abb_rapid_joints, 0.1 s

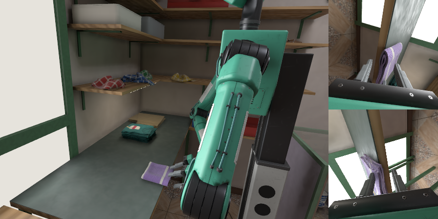R joints 28 11 -118 94 -40 -92 25, 302 52 806, 87 17 -46, -46 -2 -89, 41. L joints 11 42 -99 110 -60 -76 24, 283 142 822, 87 -13 -47, 48 2 88, 53. Torso joints 827. Base. Camera 124 867 1387, 28 -92 -28, -95 -31 5
T_ROB_R: MoveAbsJ [27.6,10.8,-117.7,93.8,-40.4,-91.7,24.7], vmax, fine, tool0;
T_ROB_R: g_MoveTo 41.1;
T_ROB_L: MoveAbsJ [10.6,41.8,-98.7,110.1,-60.0,-76.3,23.9], vmax, fine, tool0;
T_ROB_L: g_MoveTo 53.3;
Set_torso [827.0];
Set_base [0.0,0.0,0.0];

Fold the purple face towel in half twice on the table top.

T_ROB_R: MoveAbsJ [27.8,11.4,-117.6,94.3,-40.5,-91.5,24.8], vmax, fine, tool0;
Set_base [0.0,0.1,0.0];
